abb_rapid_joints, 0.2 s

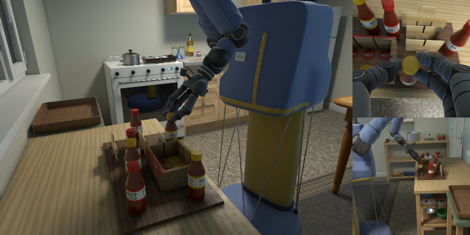R joints 134 -8 -124 134 -73 -10 -28, 622 1 155, 64 -25 -73, -34 -94 3, 20, tips 0 -25 176, 15 18 178, -15 17 177. Torso joints 588. Base. Camera 1108 639 443, -58 -74 -35, -78 63 -3
MoveAbsJ [134.1,-7.6,-123.8,133.8,-72.6,-10.2,-28.4], vmax, fine, tool0;
g_MoveTo 19.6;
Set_thumb [0.0,-24.9,176.2];
Set_index [15.2,17.9,177.8];
Set_middle [-15.2,16.6,177.4];
Set_torso [588.2];
Set_base [0.0,0.0,0.0];

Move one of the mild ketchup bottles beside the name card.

MoveAbsJ [133.9,-7.8,-124.0,133.9,-72.7,-10.5,-28.1], vmax, fine, tool0;
g_MoveTo 4.8;
Set_thumb [0.0,-14.1,172.3];
Set_index [15.2,8.9,174.8];
Set_middle [-15.2,8.7,174.5];
Set_base [0.0,0.1,0.0];
